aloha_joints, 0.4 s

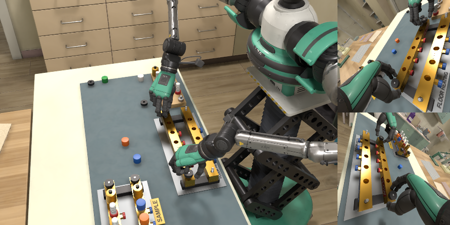R joints 113 55 -130 128 54 -34 44, 403 -97 73, 0 -2 -100, 69 73 -2, 36, tips 14 21 125, 24 72 125, 6 72 126, -10 40 66, -22 39 59. L joints 79 76 -91 121 72 -40 8, 438 201 74, -1 0 -100, -74 67 1, 36, tips 15 -21 124, 23 -72 126, 6 -72 125, -10 -41 64, -22 -40 57. Torso joints 263. Base. Camera 746 889 945, -26 -72 -65, -94 34 0
[1.372, 1.321, -1.597, 2.120, 1.256, -0.704, 0.138, 0.37, 0.015, -0.021, 0.124, 0.023, -0.072, 0.126, 0.006, -0.072, 0.125, -0.010, -0.041, 0.064, -0.022, -0.040, 0.057, 1.968, 0.965, -2.263, 2.240, 0.936, -0.593, 0.769, 0.37, 0.014, 0.021, 0.125, 0.024, 0.072, 0.125, 0.006, 0.072, 0.126, -0.010, 0.040, 0.066, -0.022, 0.039, 0.059, 0.263, 0.000, 0.000, 0.000]

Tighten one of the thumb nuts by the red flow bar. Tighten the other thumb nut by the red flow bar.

[1.315, 1.297, -1.569, 2.241, 0.776, -0.895, 0.898, 0.37, 0.016, -0.021, 0.124, 0.023, -0.072, 0.126, 0.006, -0.072, 0.125, -0.010, -0.040, 0.066, -0.022, -0.040, 0.059, 2.022, 0.925, -2.315, 2.095, 1.695, -0.447, -0.259, 0.37, 0.015, 0.021, 0.125, 0.024, 0.072, 0.125, 0.006, 0.072, 0.126, -0.010, 0.040, 0.066, -0.022, 0.039, 0.059, 0.263, 0.000, 0.000, 0.000]
